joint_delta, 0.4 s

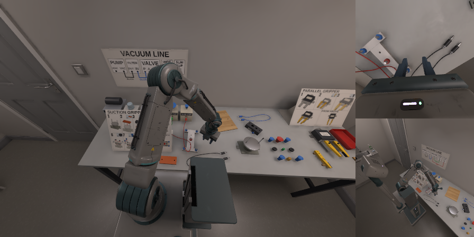R joints 100 45 -39 115 53 34 -51, -251 -359 95, -5 -7 -100, -82 57 0, 40. Torso joints 599. Base. Head -87 48. Camera -73 72 789, 3 -66 -75, -100 -5 0

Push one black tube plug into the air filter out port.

R595546486483600471580492 B500500500 E500500
